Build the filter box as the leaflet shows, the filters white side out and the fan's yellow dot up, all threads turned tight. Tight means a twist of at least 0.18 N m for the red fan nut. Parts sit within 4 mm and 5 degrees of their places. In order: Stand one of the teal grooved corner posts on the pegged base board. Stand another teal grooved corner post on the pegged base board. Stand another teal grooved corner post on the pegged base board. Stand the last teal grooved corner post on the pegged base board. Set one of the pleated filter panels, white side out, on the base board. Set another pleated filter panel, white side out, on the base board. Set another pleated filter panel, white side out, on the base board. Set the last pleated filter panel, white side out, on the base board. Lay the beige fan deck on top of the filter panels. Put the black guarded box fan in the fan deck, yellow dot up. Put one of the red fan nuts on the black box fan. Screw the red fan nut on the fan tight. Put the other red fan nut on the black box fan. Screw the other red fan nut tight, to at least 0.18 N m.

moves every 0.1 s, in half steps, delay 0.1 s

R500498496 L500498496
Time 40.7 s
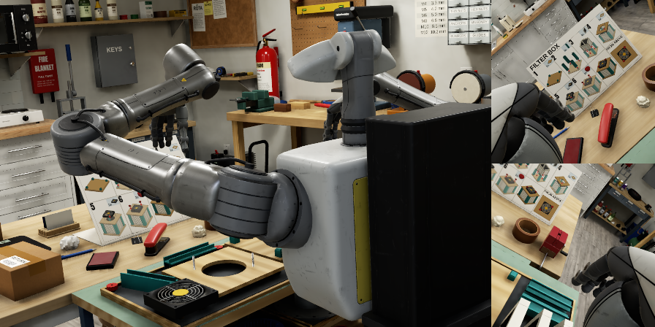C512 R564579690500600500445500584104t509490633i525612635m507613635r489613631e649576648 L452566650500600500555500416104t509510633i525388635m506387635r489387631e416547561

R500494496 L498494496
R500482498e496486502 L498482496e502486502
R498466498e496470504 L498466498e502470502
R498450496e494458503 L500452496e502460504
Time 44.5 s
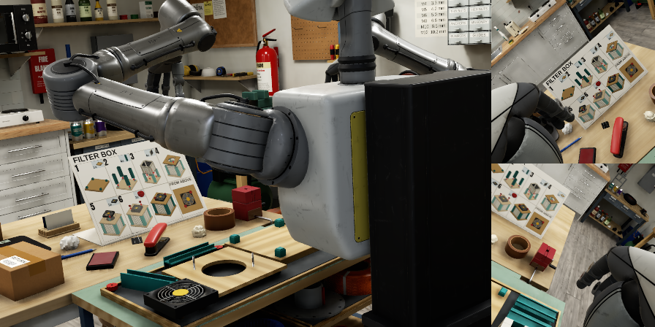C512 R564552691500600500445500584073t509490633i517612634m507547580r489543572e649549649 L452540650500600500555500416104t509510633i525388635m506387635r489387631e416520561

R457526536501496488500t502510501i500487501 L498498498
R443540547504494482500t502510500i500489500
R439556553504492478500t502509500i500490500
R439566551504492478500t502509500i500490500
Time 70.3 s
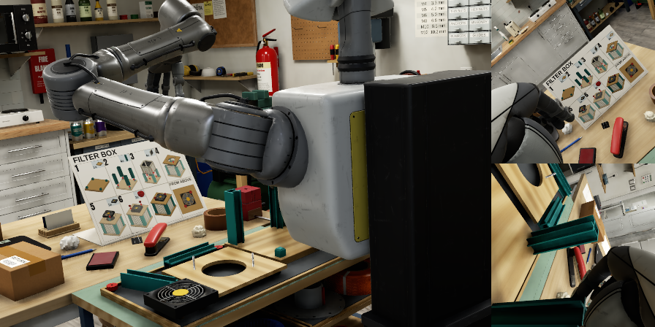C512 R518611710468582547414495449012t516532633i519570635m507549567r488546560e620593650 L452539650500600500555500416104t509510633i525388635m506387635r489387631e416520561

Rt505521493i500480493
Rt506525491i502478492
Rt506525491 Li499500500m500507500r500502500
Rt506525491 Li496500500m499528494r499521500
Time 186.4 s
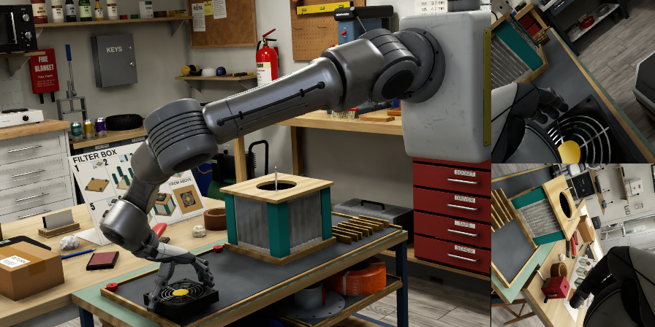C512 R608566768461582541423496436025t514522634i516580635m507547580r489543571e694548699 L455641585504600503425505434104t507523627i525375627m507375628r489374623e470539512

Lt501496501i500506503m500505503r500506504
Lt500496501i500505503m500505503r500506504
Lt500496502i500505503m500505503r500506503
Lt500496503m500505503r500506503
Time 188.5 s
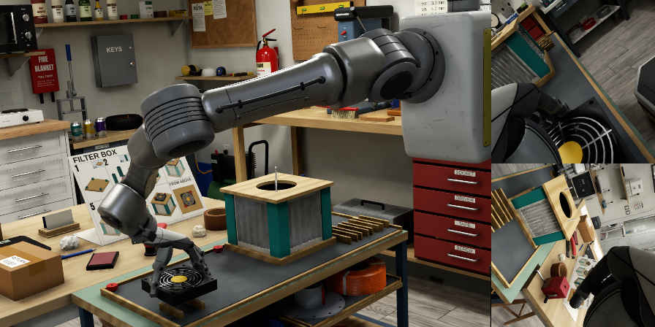C512 R608566768461582541423496436025t514522634i516580635m507547580r489543571e694548699 L455631585503600503425505434104t508515631i526381632m507384634r489384630e470531509

L500482500t497474503
Lt497474503
Lt497474503
L502498498t497475503
Lt497475503m500518502
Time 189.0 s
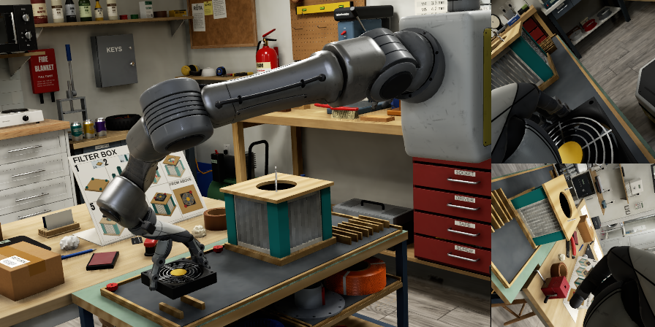C512 R608566768461582541423496436025t514522634i516580635m507547580r489543571e694548699 L455629585504600503425505434104t508515630i526381632m507384635r489384630e470530509

Lt497475503r500509502
Lt497475503
L502498500t497475503
Lt496475502
Lt496476502
Lt496476502
Lt496476502
L502490500t496476502
L504476500t496477502i497529507
L507452507t496477502
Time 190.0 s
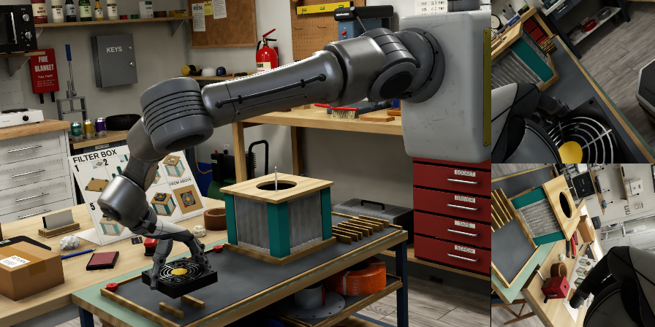C512 R607566768461582541423496436025t514522634i516580635m507547580r489543571e694548699 L455627585504600503425505434104t508515631i525381632m507384635r489384630e470529508

L511430513t495477502
L520414526t495477502r500510502
L529406539500500498500t495477502
L537406554t495477502e493458513
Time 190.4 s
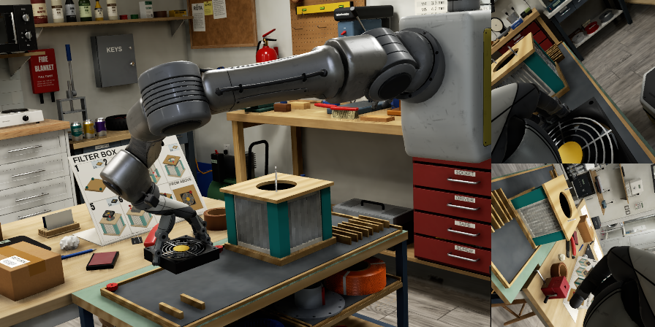C512 R608566768461582541423496436025t514522634i516580635m507547580r489543571e694548699 L459611590503600503425505434104t508515631i525381632m507384635r489384630e470521506

L542414564498500498500t495477502
L550426573t495477502
L553436577t494478502
L557446581500500498500t494478502
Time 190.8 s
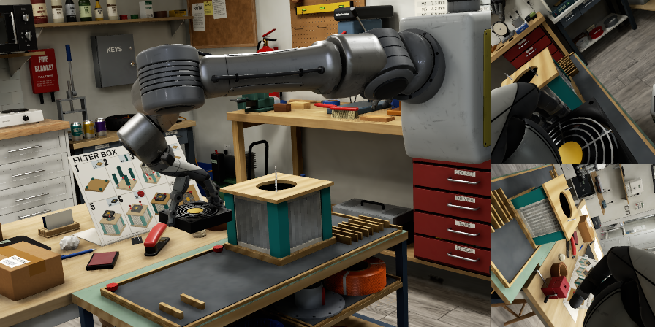C512 R608566768461582541423496436025t514522634i516580635m507547580r489543571e694548699 L468596605504600502425505434104t508515631i525381632m506384635r489384630e468515512

L558452586t494478502r501510503
L560458590500500498500t494478502e482502571
L562464590500500498500t494478502e483502577
L562470592t494478502r501512503e487506581
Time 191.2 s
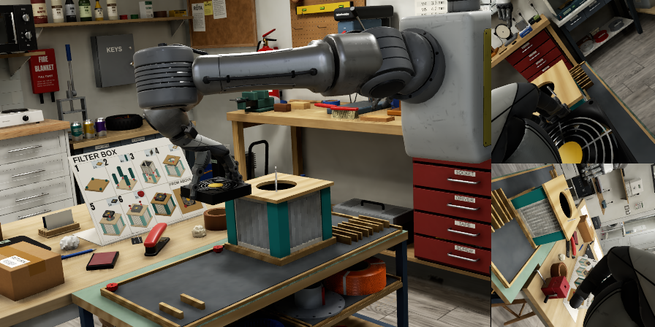C512 R608566768461582541423496436025t514522634i516580635m507547580r489543571e694548699 L480587624505600501426505433104t508515631i525381632m507384635r489384631e465515525

L562474592500500498500t493478502e488512585
L562478592t493479502r500513503e492508590
L564482592t493479501e497508594
L564486594t493478501e503512599
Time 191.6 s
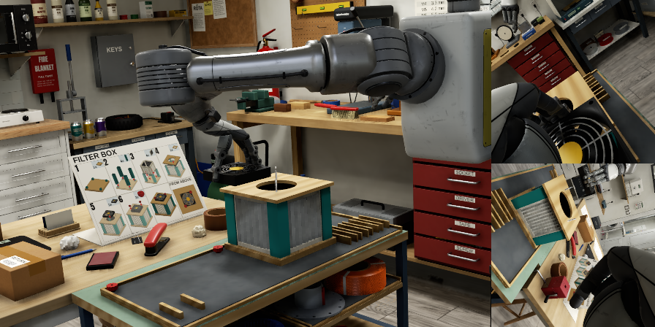C512 R608566768461582541423496436025t514522634i516580635m507547580r489543571e694548699 L493583643506600500426505433104t508515630i525381633m507385635r489385631e463517543

L564492592500500498500t493479501m501517501e507512599
L564498592t493479501r501513503e514512606
L562504592t493479501
L558508590t492479501
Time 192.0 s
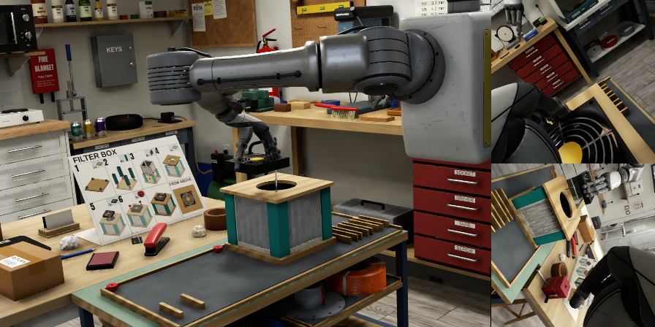C512 R608566768461582541423496436025t514522634i516580635m507547580r489543571e694548699 L507583663507600499425505433104t508515630i525382633m507385635r489385631e466519564

L551518577t492479501i498529506
L541520560t492479501
L527520539500500498500t492479501
L512514519t492479501
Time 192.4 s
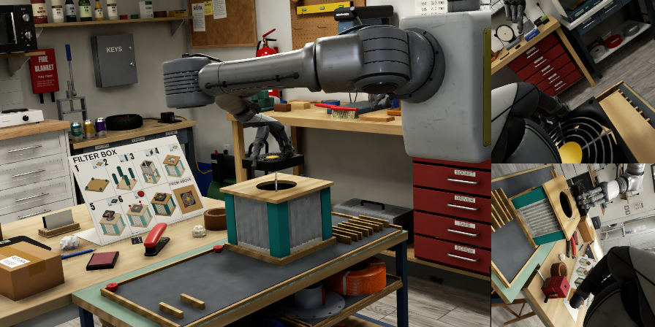C512 R608566768461582541423495436025t514522634i516580635m507547580r489543571e695548699 L516587677508600499425505434104t508515630i525383633m507385635r490385631e471523578

L504506504t493478501
Lt493478501
Lt493478501
Lt493479501
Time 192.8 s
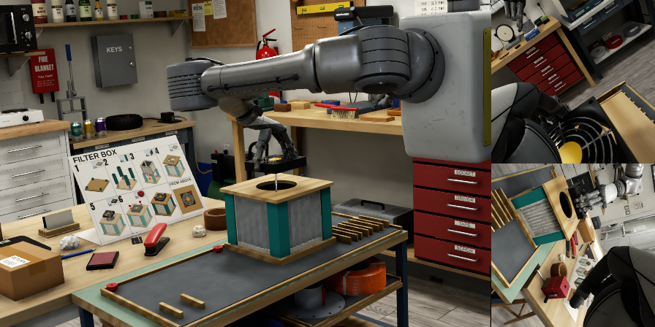C512 R608566768461582541423496436025t514522634i516580635m507547580r489543571e695548699 L516588678508600499426506434104t508515630i525383633m507385635r490385631e471524579

Lt493479501
Lt493478501
L498496496t493478501
Lt493478501
Lt493478501
Lt493478502
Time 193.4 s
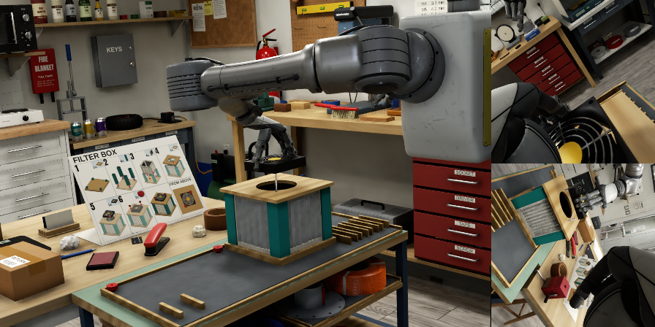C512 R608566768461582541423495436025t514522634i516580635m507547580r489543571e695548699 L516588678508600499426506433104t508516630i525383633m507385635r490385631e471524579

Lt493478502
Lt493478502
L500502498502498502500t493477502r500511502e502496504
L502506498504498502500t493477502e502500504
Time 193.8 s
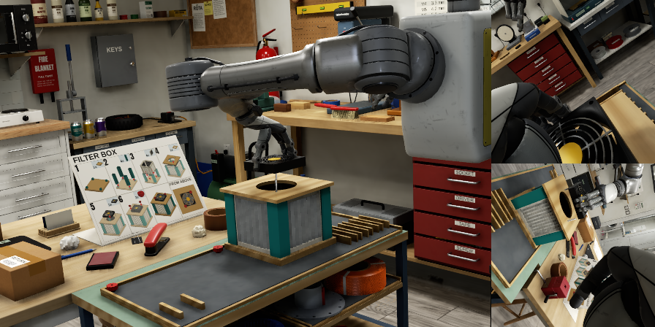C512 R608566768461582541423495436025t514522634i516580635m507547580r489543571e695548699 L516588678508600499426506433104t508517629i525384633m507386635r490386632e471524579

L502508498506498503500t493477503i498526506e502506504
L502512498506500503500t493477503e502510502
L500516498504500502500t493476502i498525505m500514501r500510502
L500518498t493476503r500509502
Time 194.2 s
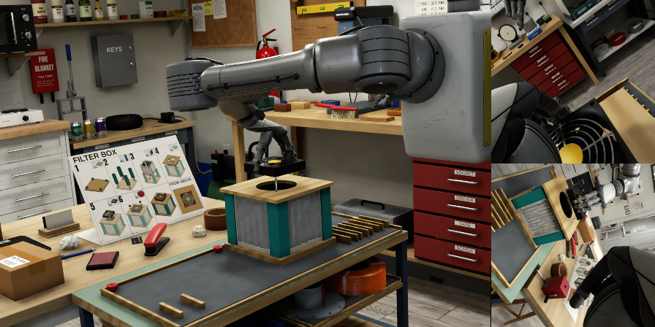C512 R608566768461582541423495436025t514522634i516580635m507547580r489543571e694548699 L516591678506600503426506433104t508518629i526385634m507387635r489387632e471525579

L500522498t493476503
L500532496t493476503
L498536498t493476503
L498528498t493476503i498524505
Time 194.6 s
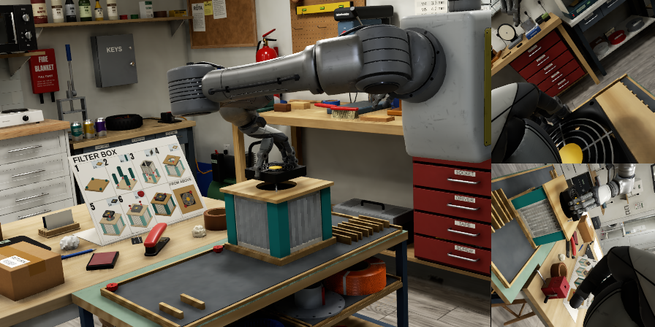C512 R608566768461582541423495436025t514522634i516580635m507547580r489543571e694548699 L516596679506600503426506433104t508518629i525385634m507387635r489387632e472528579

L500520496t493476503
L501512494t493476503
L500506496t493476503
L500502496t493476503
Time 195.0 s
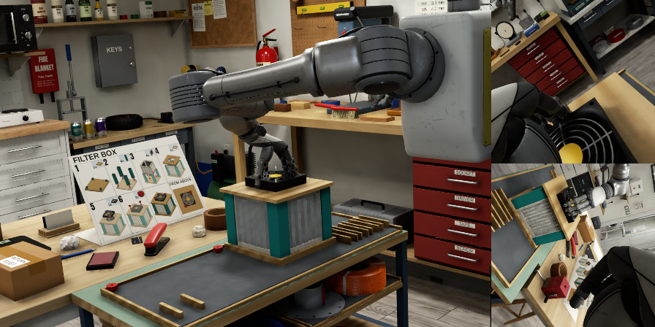C512 R608566768461582541423495436025t514522634i516580635m507547580r489543571e695548699 L516600679506600503426506433104t508518629i525385634m507387635r489387632e472531579

Lt493476503
Lt493476503
L500498498500500500500t493476503
Lt493476503
Lt493476503
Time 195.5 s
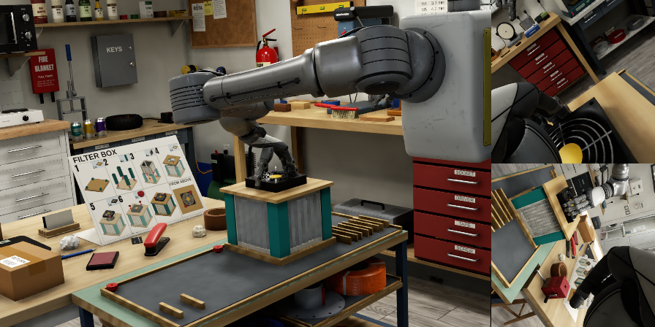C512 R608566768461582541423495436025t514522634i516580635m507547580r489543571e694548699 L516600679507600503426507433104t508518629i525385634m507387635r489387632e472531579

Lt493476503
L500498496500500500500t493476503
Lt493476503
Lt493476503
Lt493476503i497523505
Lt494478503i498521505m500513501
Lt497489502i499511503m500506501r500504501
Lt500501500i500501500m501500500r501500500
Li500501500m500500499r500499500
